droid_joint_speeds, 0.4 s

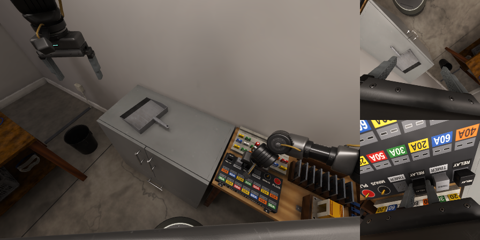R joints 40 51 -77 101 -61 -46 159, 412 -369 44, 18 -12 -98, 55 83 0, 27. L joints 132 28 -129 93 -72 36 148, 553 287 508, 0 0 -100, 0 100 0, 110. Torso joints 918. Base. Camera 127 -5 806, 61 -3 -79, -5 -100 0

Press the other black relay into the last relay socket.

[0.02, 0.00, 0.01, 0.02, -0.05, 0.01, 0.04, 0.62, -0.01, -0.02, 0.00, -0.03, 0.00, 0.01, -0.01, 0.00, 0.000, 0.000, 0.000, 0.000]
